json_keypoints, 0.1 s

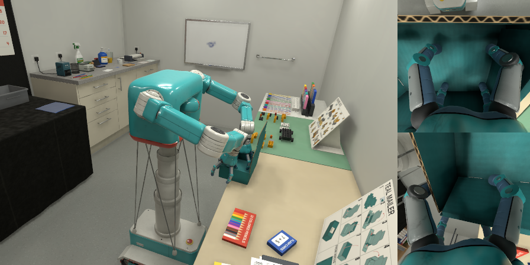R 342 -86 812, -25 -7 -97, 65 -75 -11, 100, tips 0 -57 123, 61 0 122, 0 57 123, -56 0 123. L 408 92 795, 0 0 -100, -66 75 0, 100, tips 0 57 123, 57 0 124, 0 -57 123, -57 0 123. Base. Camera 544 -1134 1511, -28 87 -41, 94 33 5
{"right": {"points": [371.5, -77.5, 927.7, 302.8, -41.2, 818.3, 380.9, -131.4, 805.2], "thumb": [0.0, -56.7, 122.8], "index": [61.5, 0.0, 121.9], "middle": [0.0, 56.7, 123.2], "ring": [-56.4, 0.0, 123.4]}, "left": {"points": [407.7, 92.7, 915.0, 368.4, 137.4, 794.7, 447.4, 46.9, 795.2], "thumb": [0.0, 56.9, 123.3], "index": [57.1, 0.0, 123.6], "middle": [0.0, -56.6, 122.6], "ring": [-56.6, 0.0, 123.4]}, "base": [0.0, 0.0, 0.000]}

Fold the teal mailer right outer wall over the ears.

{"right": {"points": [374.0, -85.6, 927.9, 305.2, -49.9, 818.5, 382.5, -140.1, 805.7], "thumb": [0.0, -56.3, 123.6], "index": [52.7, 0.0, 123.3], "middle": [0.0, 56.6, 123.2], "ring": [-56.7, 0.0, 123.4]}, "left": {"points": [406.6, 92.4, 900.8, 367.3, 138.7, 781.2, 446.5, 48.7, 780.5], "index": [50.8, 0.0, 125.8], "middle": [0.0, -56.7, 123.3], "ring": [-51.3, 0.0, 124.8]}}
